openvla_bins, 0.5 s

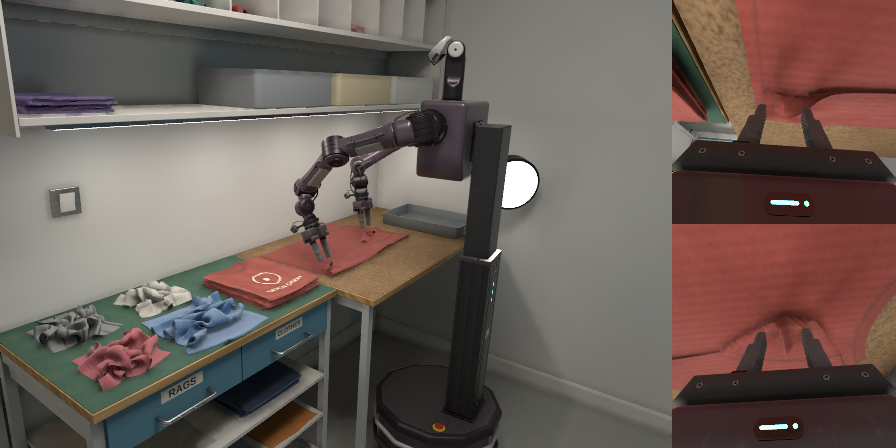R 141 2 2371, 14 98 17, 55 -22 80, 45. L -46 127 1943, 37 93 -1, 55 -21 80, 45. Base. Camera 1517, 3 -96 -28

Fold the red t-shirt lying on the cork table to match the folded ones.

124 106 124 143 122 150 105 123 105 125 154 119 164 105 128 128 128
